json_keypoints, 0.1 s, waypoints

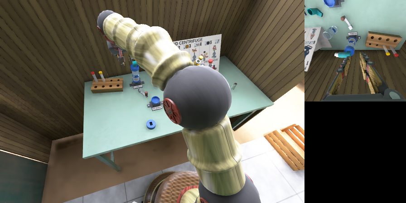R 615 491 264, 46 10 -88, -43 89 -13, 34. Base. Camera 47 212 716, 57 13 -81, 22 -98 0
{"arm": {"points": [559.8, 479.2, 369.4, 627.1, 466.5, 267.2, 603.8, 514.9, 260.3]}, "base": [0.0, 0.0, 0.000]}

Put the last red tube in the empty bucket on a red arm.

{"arm": {"points": [557.0, 511.5, 360.9, 625.0, 497.6, 259.3, 602.8, 546.6, 252.3]}, "base": [0.0, -0.3, 0.000]}
